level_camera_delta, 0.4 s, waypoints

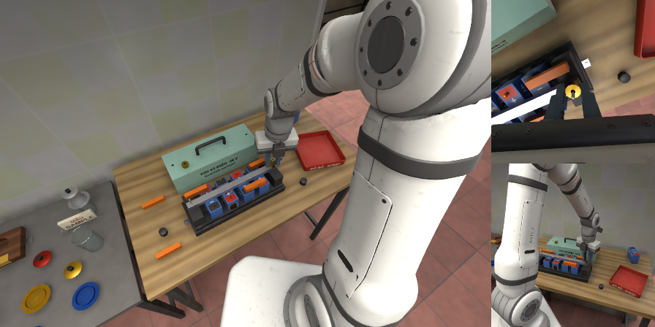R 82 553 428, 0 100 0, 99 0 15, 21. Base. Head 8 53. Camera 1410, 0 79 61, 100 0 0

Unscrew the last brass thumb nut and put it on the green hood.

R499500501501397500479 B500500500 E499500
